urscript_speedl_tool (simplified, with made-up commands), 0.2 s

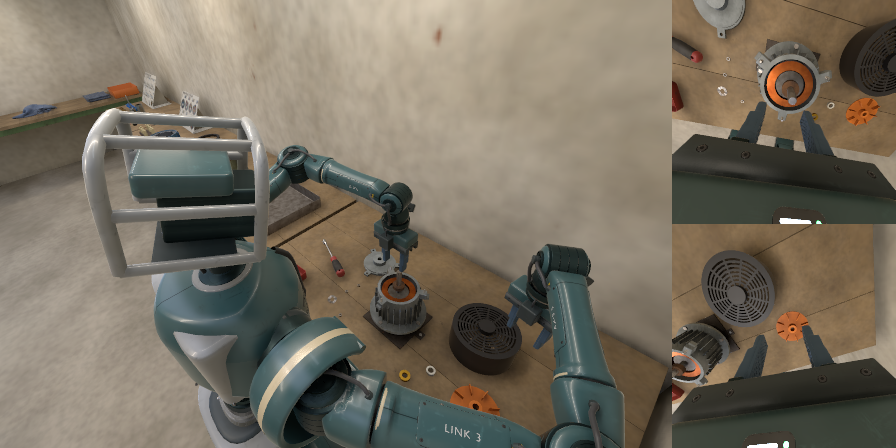R 348 617 371, 0 100 1, 51 1 -86, 50. L 104 613 603, 0 100 0, 65 -1 -76, 48. Base. Camera 869, -6 61 79, 100 10 0

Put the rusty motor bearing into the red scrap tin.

right: speedl(in_tool([0.000, 0.000, 0.000, 0.00, 0.00, 0.00]), a=5)
right: rq_move(140)
left: speedl(in_tool([0.026, 0.042, 0.159, 0.00, 0.00, 0.00]), a=5)
left: rq_move(143)
set_base([0.000, 0.000, 0.00])
